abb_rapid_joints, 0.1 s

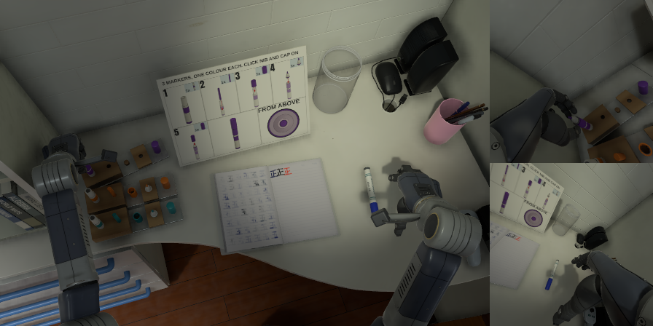R joints -57 34 52 119 -27 -98 -13, 458 -129 206, 0 0 -100, 100 0 0, 96, tips 15 -12 123, 21 106 124, 4 106 125, -13 107 122, -28 104 102. L joints 71 54 -57 63 41 -57 4, 541 580 116, 5 3 -100, -90 -43 -5, 22, tips 15 -28 124, 23 -66 125, 6 -65 125, -10 -40 66, -22 -40 59. Torso joints 580. Base. Camera 137 178 1132, 39 1 -92, 7 -100 1
T_ROB_R: MoveAbsJ [-57.0,33.6,52.2,118.5,-26.6,-98.3,-13.0], vmax, fine, tool0;
T_ROB_R: g_MoveTo 96.0;
T_ROB_R: Set_thumb [14.9,-12.0,123.1];
T_ROB_R: Set_index [21.1,105.6,124.2];
T_ROB_R: Set_middle [3.9,106.3,125.3];
T_ROB_R: Set_ring [-12.6,106.7,121.6];
T_ROB_R: Set_little [-28.2,104.3,102.2];
T_ROB_L: MoveAbsJ [70.9,54.3,-57.1,62.8,40.8,-57.2,3.6], vmax, fine, tool0;
T_ROB_L: g_MoveTo 22.2;
T_ROB_L: Set_thumb [14.9,-28.3,124.3];
T_ROB_L: Set_index [23.4,-65.8,125.2];
T_ROB_L: Set_middle [5.9,-65.3,125.1];
T_ROB_L: Set_ring [-10.0,-40.4,65.6];
T_ROB_L: Set_little [-21.6,-39.8,58.6];
Set_torso [580.3];
Set_base [0.0,0.0,0.0];

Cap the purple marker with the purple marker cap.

T_ROB_L: MoveAbsJ [70.9,55.5,-56.4,64.4,41.0,-59.6,4.4], vmax, fine, tool0;
T_ROB_L: g_MoveTo 23.8;
T_ROB_L: Set_thumb [14.9,-25.8,124.3];
T_ROB_L: Set_index [23.4,-67.7,125.2];
T_ROB_L: Set_middle [5.9,-67.7,125.1];
T_ROB_L: Set_ring [-10.0,-40.4,66.2];
T_ROB_L: Set_little [-21.2,-39.3,59.4];
